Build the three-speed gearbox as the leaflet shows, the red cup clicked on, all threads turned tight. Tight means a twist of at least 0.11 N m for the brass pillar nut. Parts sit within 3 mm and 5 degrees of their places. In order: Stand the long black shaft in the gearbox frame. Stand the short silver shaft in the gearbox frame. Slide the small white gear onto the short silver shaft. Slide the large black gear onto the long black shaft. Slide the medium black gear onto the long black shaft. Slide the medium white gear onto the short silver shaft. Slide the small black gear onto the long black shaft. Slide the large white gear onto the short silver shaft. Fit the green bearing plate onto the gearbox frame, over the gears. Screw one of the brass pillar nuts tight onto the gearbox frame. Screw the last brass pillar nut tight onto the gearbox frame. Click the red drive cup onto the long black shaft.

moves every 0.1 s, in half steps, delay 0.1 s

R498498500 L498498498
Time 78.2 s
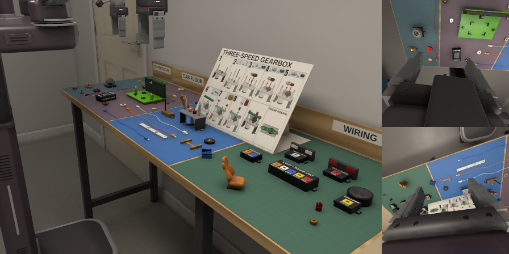C522 R470538497500600500452501588094e424430512 L413551666499600499548500412094e383437638

B502497501
B509488505
B518477510
L507500496 B525466515
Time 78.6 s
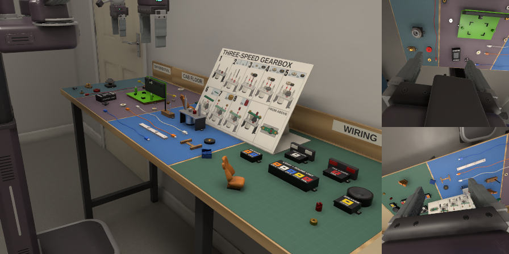C522 R472537497501600499451501587094e427430511 L414551665500600499549499413094e384437637

B531458518
B536453520
B538451521
R496498503 B536452521
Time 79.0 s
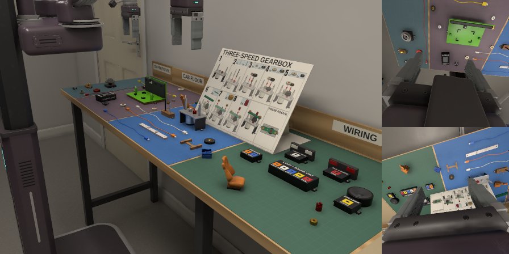C522 R498538493500600500447500585094e448430506 L430551658499600499553500415094e400437630

B533457519
B527465515
B520474511
B511485507
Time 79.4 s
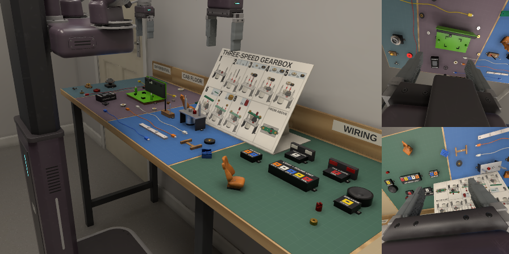C522 R522538492500600500442500582094e472430502 L446551653499600499558500418094e417437623

hold
L490498502
hold
hold
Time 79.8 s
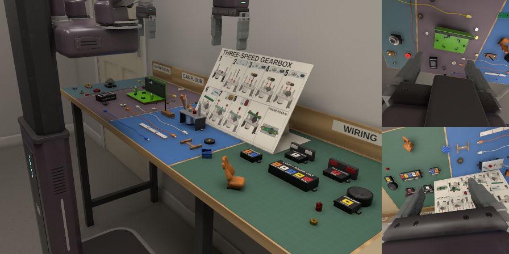C522 R523538492501600500442501581094e477430502 L446551653499600499559500419094e420437622

hold
L514510477500514500494
L515522456500526500487
L517528443500534500500
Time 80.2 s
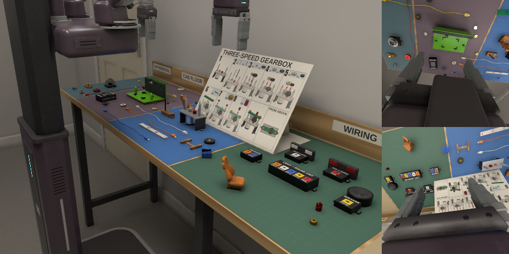C522 R525538492500600500442500581094e477430502 L448552650499600499553500415081e421438621

R494496499 L518528439500536498493
L519530437500538498500
L522530438500538498492
L524532438500538500500
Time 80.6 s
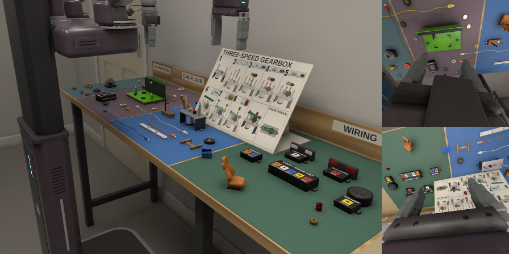C522 R524538492500600500442501581094e477430502 L452559637499600500528500404066e427440617

L522532438500538500493
L521532436500538498500
L521530436500538498493
L520530439498538498500
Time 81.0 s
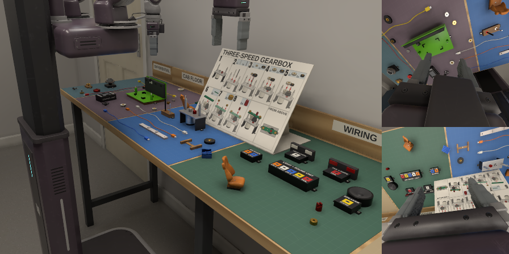C522 R524538492500600500442501581094e477430502 L458566624499600500500500400052e435443612

L520532439498538498493
L522532438500538498500
L521530436500538500492
L523530436500540500500
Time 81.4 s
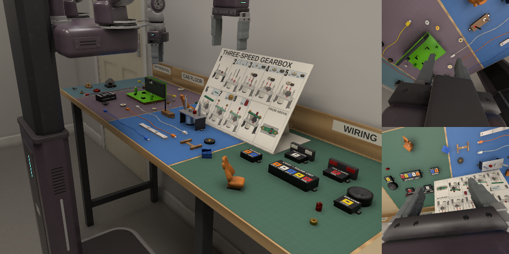C522 R524538492500600500442501581094e477430502 L463573611499600500472500404037e442448605

L521532436498540498493
L522532438498538498500
L520530439500538498493
L522532440500538498500
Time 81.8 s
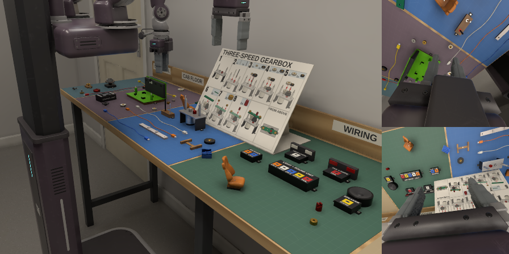C522 R524538492500600500442501581094e477430502 L468580598499600500446500416023e450454596

L520536441500538498496
L518546447500538498500
L514552458498536500500
L508556472498524500500
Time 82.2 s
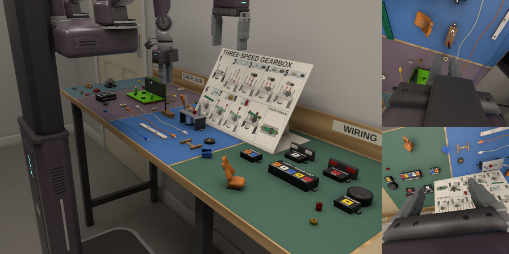C522 R524538492500600500442501581094e477430502 L473589586499600501424500435019e455462586

L505552485500512498500
L501532496
L498510498500502498500
hold
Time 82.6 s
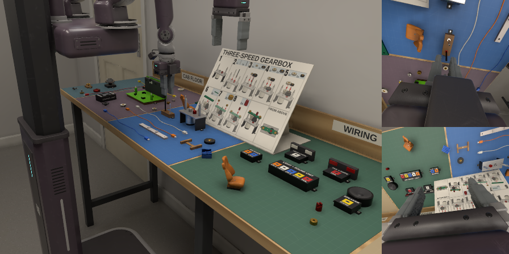C522 R524538492500600500442500581094e477430502 L474598583499600500419500442019e460472583

hold
hold
hold
L496498503
R496498501
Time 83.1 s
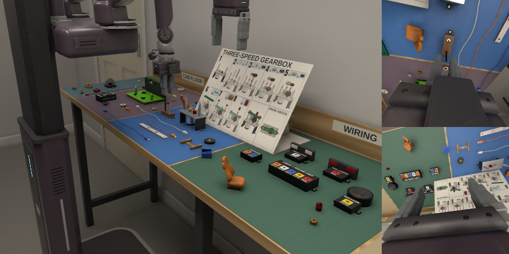C522 R524538492500600500442500581094e477430502 L474598583500600500419500442019e460472583

hold
hold
L487514505
L480530510
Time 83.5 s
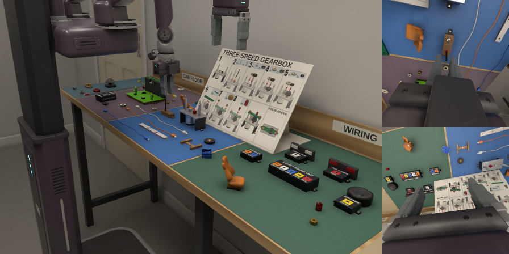C522 R524538492500600500442500581094e477430502 L474599583500600500419500442019e460472583

L484538510
L493536504
L496522501
L498506500
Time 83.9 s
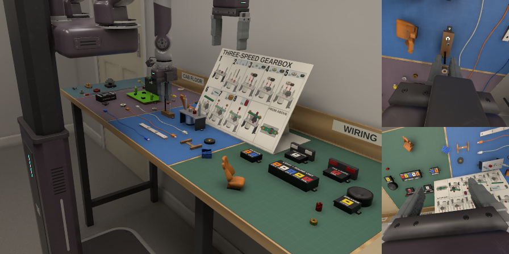C522 R524538492500600500442500581094e477430502 L471607584500600500419500442019e462479584

hold
L498498500500500498481
hold
hold
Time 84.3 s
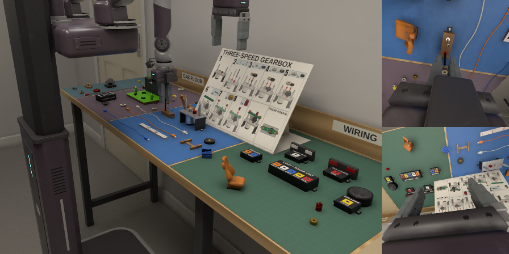C522 R524538492500600500442500581094e477430502 L471607584500600500419500442004e462480584

hold
hold
hold
L496472501
L496444501
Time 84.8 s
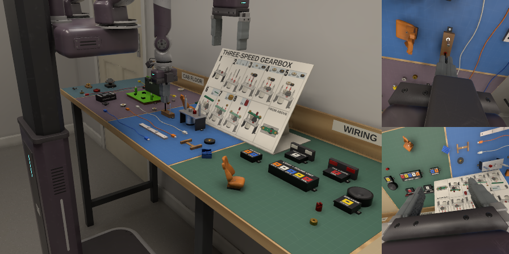C522 R524538492500600500442500581094e477430502 L471606584500600500419500442003e462480584

L496418501
L498402498
L503398493
L511410485
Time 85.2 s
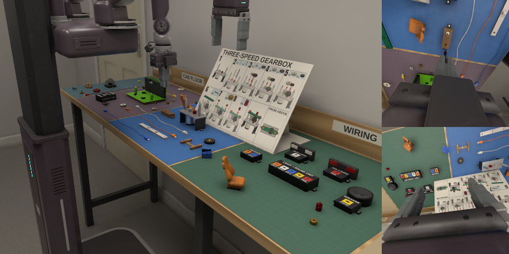C522 R524538492500600500442500581094e477430502 L471588584501600500419501442003e456465584

L528434466
L543460444
L556480427498500502500
L565494419
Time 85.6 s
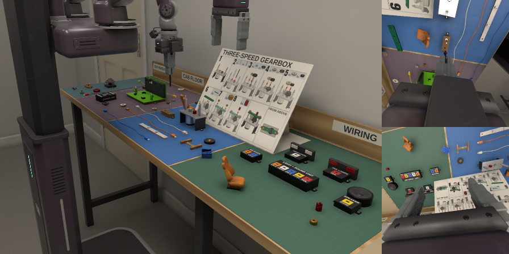C522 R524538492500600500442501581094e477430502 L478576576500600500419500442003e451454579

L566498417
L565498419
L562500424
L553506432
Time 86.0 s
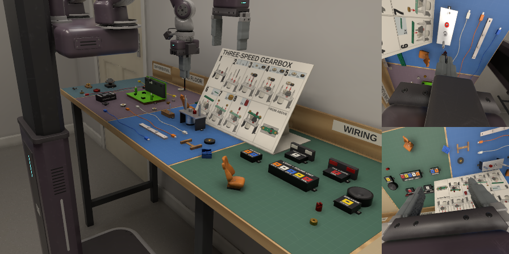C522 R524538492500600500442501581094e477430502 L493576558499600500419499442003e454460569

L537528451
L521550473
L508560490
L500556498
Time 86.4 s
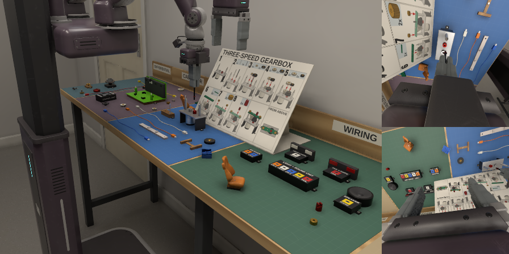C522 R524538492500600500442501581094e477430502 L501583549499600500419499442003e459470563

L496532501
L496510501
hold
hold
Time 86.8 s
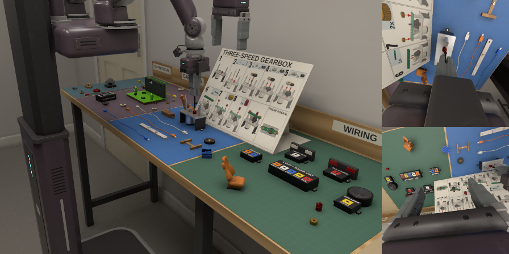C522 R524538492500600500442500581094e477430502 L501589549500600500419499442003e460476562

L498500500
L498504502
L499506504
L499508504
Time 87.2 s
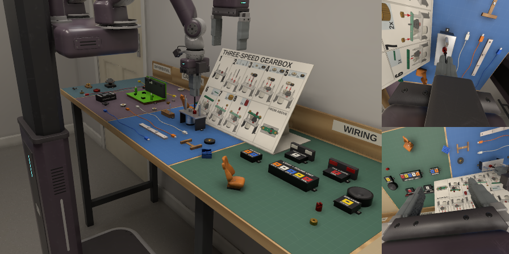C522 R524538492500600500442500581094e477430502 L501590549499600500419499442003e461477562

L498508502
L498510502
L498510500
L496508501
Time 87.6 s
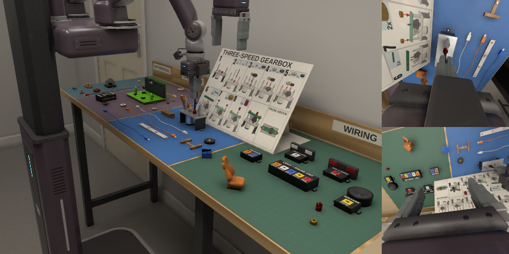C522 R524538492500600500442500581094e477430502 L501592550499600500419499442004e461478562

L498508500
L498508500
L498508500
L498508500
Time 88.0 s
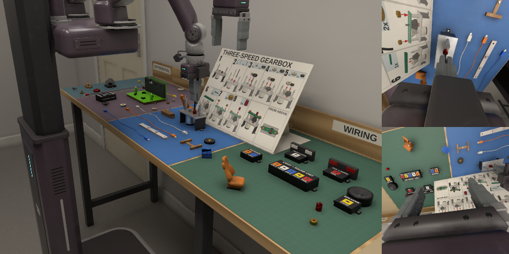C522 R524538492500600500442500581094e477430502 L501595550499600500419499442003e462480562

L498506500
L498506500
L498498500
hold
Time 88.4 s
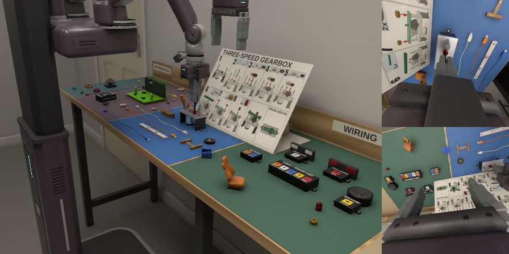C522 R524538492500600500442501581094e477430502 L501595550500600500419500442003e462481562

hold
hold
hold
hold
L496498501500500500514
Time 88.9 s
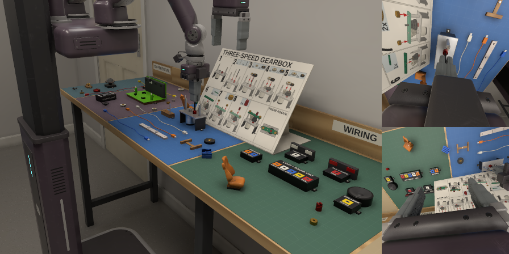C522 R524538492500600500442500581094e477430502 L501595550499600500419499442003e462481562

hold
hold
hold
L496484501
